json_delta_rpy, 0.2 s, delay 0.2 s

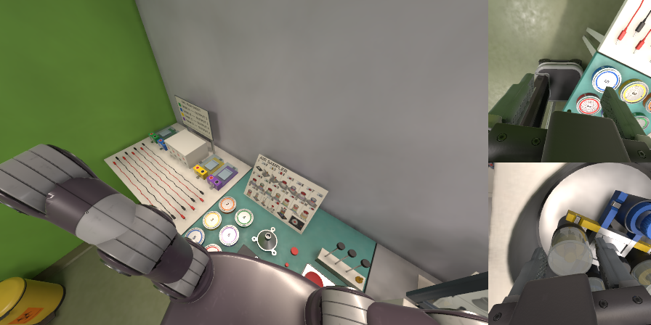R 58 -628 963, 0 1 -100, -99 -14 0, 68. L 101 483 1068, 0 1 -100, 98 -18 0, 94. Base. Camera 16 20 1728, 66 18 -73, 26 -97 0

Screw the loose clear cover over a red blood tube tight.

{"right": {"position": {"x": 0.1, "y": 0.3, "z": -0.2}, "rotation": {"roll": 0.1, "pitch": 0.1, "yaw": 22.3}}}
